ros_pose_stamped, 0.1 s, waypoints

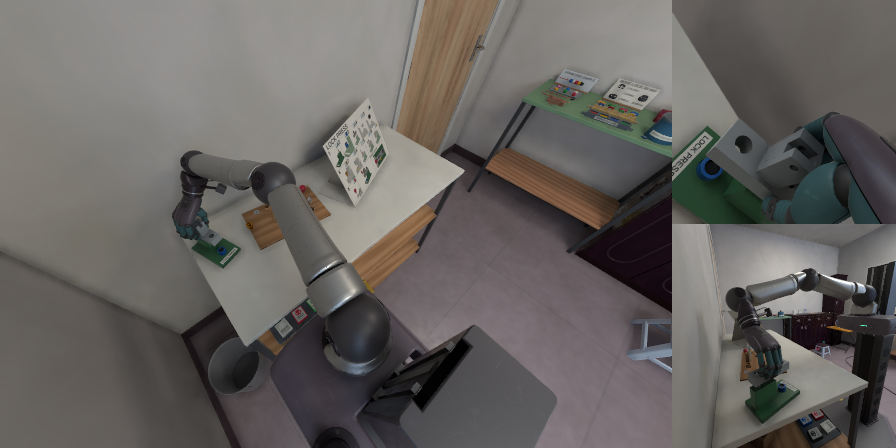R 671 150 114, 5 3 -100, -45 89 0, 31, tips 15 23 124, 21 70 126, 5 69 124, -12 67 121, -28 65 109. Base. Camera 1 106 803, 46 -39 -80, -65 -76 0
pose: {position: {x: 0.6714, y: 0.1498, z: 0.1142}, orientation: {x: -0.230, y: 0.973, z: 0.007, w: 0.027}}
gripper: {position: 0.0309}
thumb: {thumb_x: 0.0153, thumb_y: 0.0234, thumb_z: 0.1242}
index: {index_x: 0.0213, index_y: 0.0698, index_z: 0.1257}
middle: {middle_x: 0.0046, middle_y: 0.0688, middle_z: 0.1245}
ring: {ring_x: -0.0123, ring_y: 0.0675, ring_z: 0.1213}
little: {little_x: -0.0279, little_y: 0.0654, little_z: 0.1092}
base: {forward: 0.0000, left: 0.0000, turn_left: 0.000}

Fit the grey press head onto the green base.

pose: {position: {x: 0.6709, y: 0.1497, z: 0.1021}, orientation: {x: -0.230, y: 0.973, z: 0.008, w: 0.026}}
gripper: {position: 0.0162}
thumb: {thumb_x: 0.0179, thumb_y: 0.0656, thumb_z: 0.1061}
index: {index_x: 0.0200, index_y: 0.0447, index_z: 0.1163}
middle: {middle_x: 0.0048, middle_y: 0.0563, middle_z: 0.1191}
ring: {ring_x: -0.0125, ring_y: 0.0625, ring_z: 0.1200}
little: {little_x: -0.0272, little_y: 0.0662, little_z: 0.1093}
base: {forward: 0.0001, left: 0.0004, turn_left: 0.000}
